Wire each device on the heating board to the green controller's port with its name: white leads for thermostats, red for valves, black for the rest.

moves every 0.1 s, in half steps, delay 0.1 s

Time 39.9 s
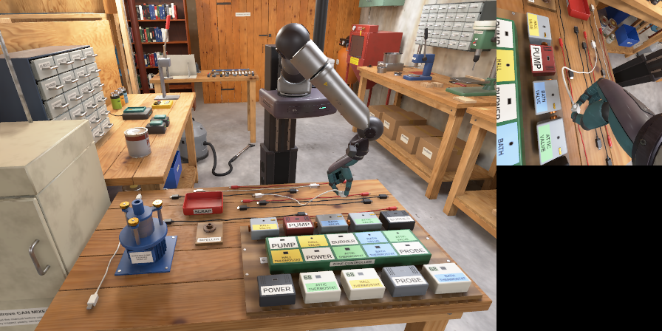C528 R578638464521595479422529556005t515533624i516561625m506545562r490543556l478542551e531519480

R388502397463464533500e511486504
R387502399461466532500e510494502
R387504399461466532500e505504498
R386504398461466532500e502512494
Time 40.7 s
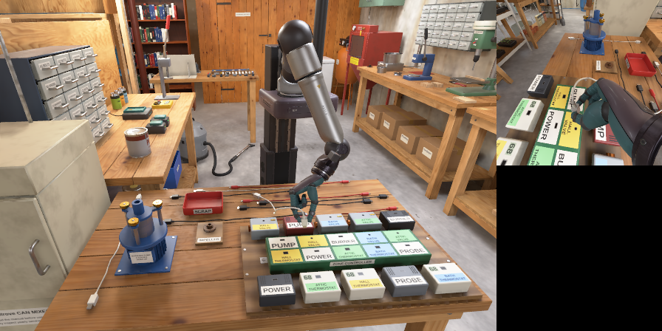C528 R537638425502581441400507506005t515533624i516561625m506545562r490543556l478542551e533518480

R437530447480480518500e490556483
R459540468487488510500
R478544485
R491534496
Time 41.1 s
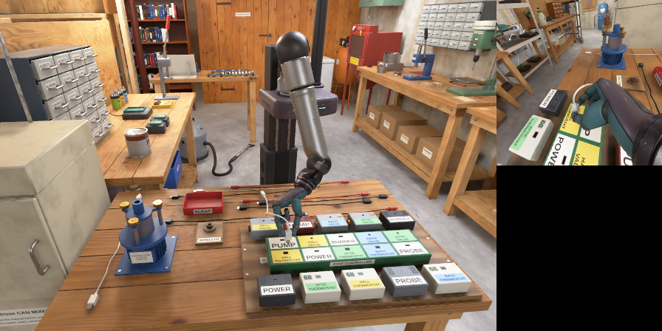C528 R525641413502573431400496493005t515533624i516561625m506545562r490543556l478542551e531526478

R497520501499500502500
hold
hold
hold
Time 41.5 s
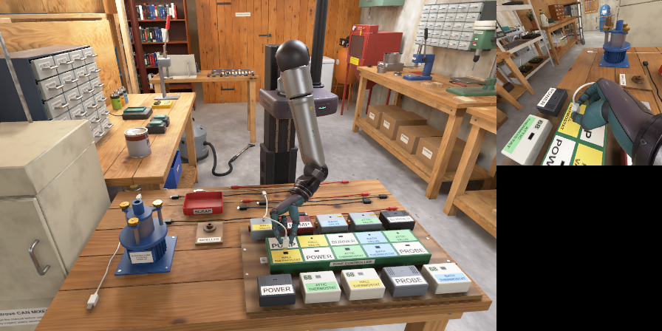C528 R524646413501572430400495492005t515533624i516561625m506545562r490543556l478542551e531530476

hold
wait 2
R504504501501504496500
R506510500505506493500
R506512500
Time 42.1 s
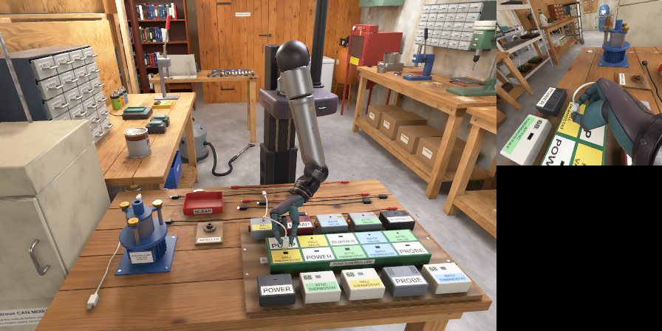C528 R524646413501572431400496494005t515533624i516561625m506545562r490543556l478542551e531531476

R502512501
R500514500
R499516502
R499512502
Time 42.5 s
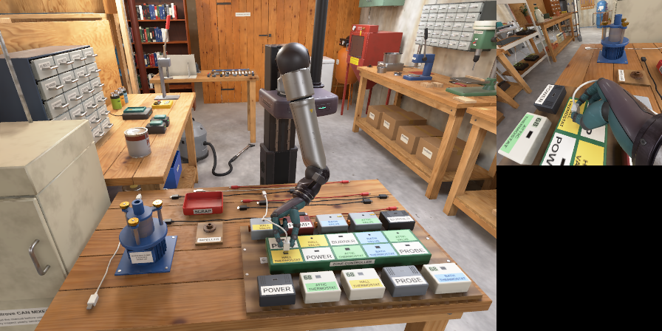C528 R525649412501573432400498495005t515533624i516561625m506545562r490543556l478542551e532532476

hold
hold
hold
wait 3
R501502503499500502500t501524490i504477490m500500501r500500501
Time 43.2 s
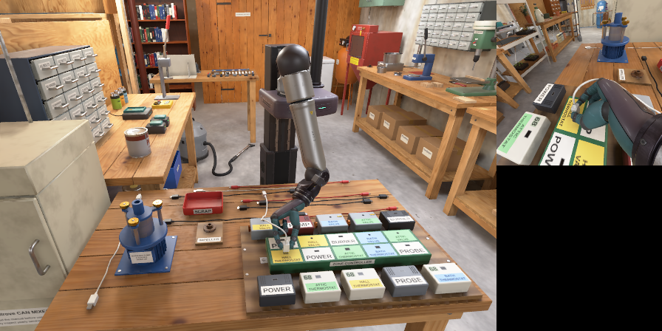C528 R525650412501573432400497495005t516533624i516561625m506545562r490543556l478542551e532533476

R501502503500500506500t504534484i507467483e503512497
R501510503t503535483i505466482
R502516501500502504500i503466481
R503524503500510500500t504534483r500500499
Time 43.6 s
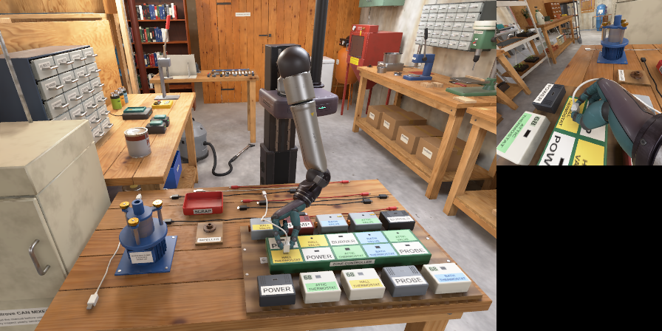C528 R525651413499573432400495495003t516534624i517560625m506545563r490543557l478542551e532535475

R505526504500518500500i506466482
R505526504500522500500
R505524504503518499500
R501522503503498499500
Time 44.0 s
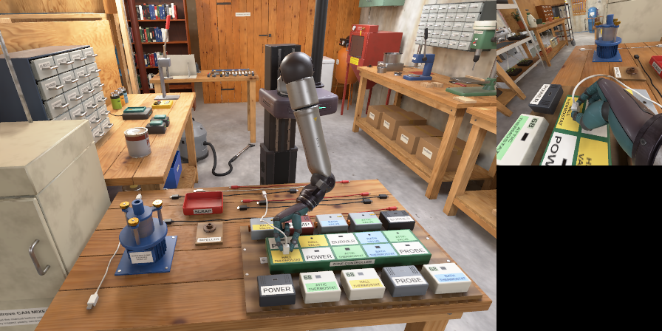C528 R525653412492572431400494505003t516535623i517561625m506545563r490543556l478542551e535538474

R497522503503476499500e487506501
R495522502503460499500e477500504
R495520502503460499500
R497510501503480497500
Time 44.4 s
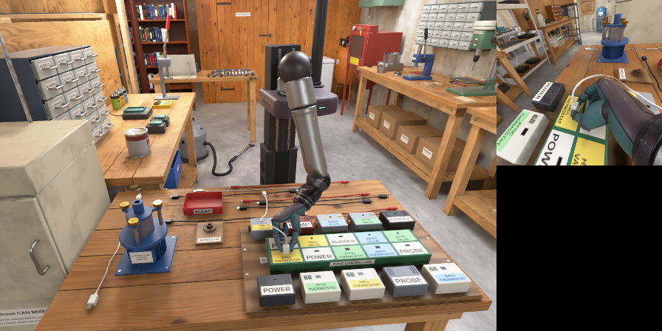C528 R525653413501572431401493492003t519535623i517561625m506545563r490543556l478542551e534538474

R500500500503504497500
R503494499503518497500
R504492501503518499500
R502492501
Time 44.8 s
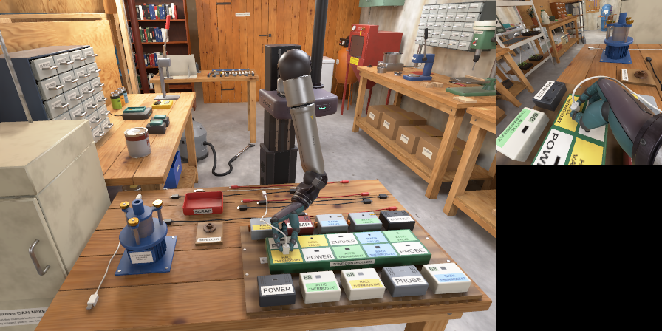C528 R525653413501573432400494492003t518535623i516561625m506545563r490543556l478542551e533536475

hold
hold
Rt504533483m500500499
hold
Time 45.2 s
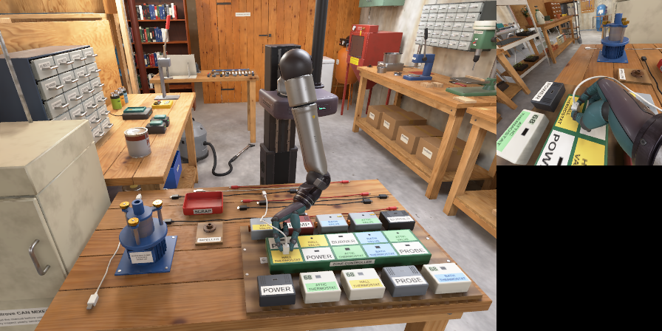C528 R525652412499573432400495495003t517535623i516561625m506545563r490543556l478542551e534536475

hold
R499498502
hold
hold
Rt505533483
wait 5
Rt503520493i503479492
Rt500502500i500498500
R499496502t500498500i500502500
Rt500497500i500504500
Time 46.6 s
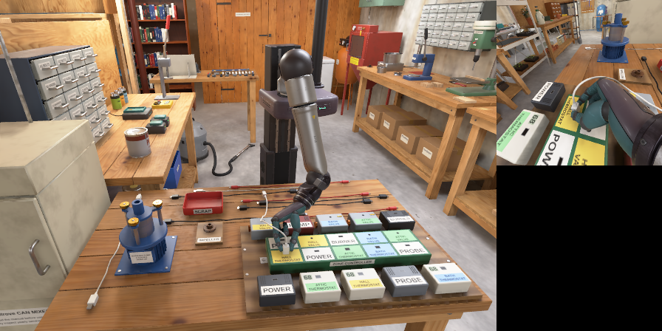C528 R525652412499573432400494495004t517534624i515562626m507545562r490543556l478542551e534536475

Rt500493499i500506499m500500502r500499502l500500501
Rt499493500m500499505r500497503l501498503
Ri500502500m500499508r500498506l501498505
Rt499498501m500498508r500500504l500499503
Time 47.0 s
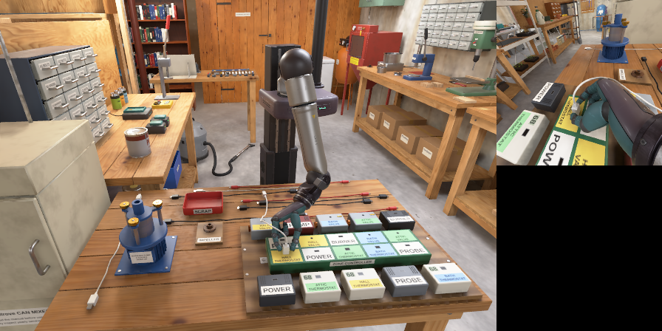C528 R525652412499573432400495495013t516528623i515568625m507545564r490542558l478541552e534536475

Rm500498504r500500503l500500502
Rm500499503r500500502l500500502
R501492509m500500502r500500502
R499480519r500500502
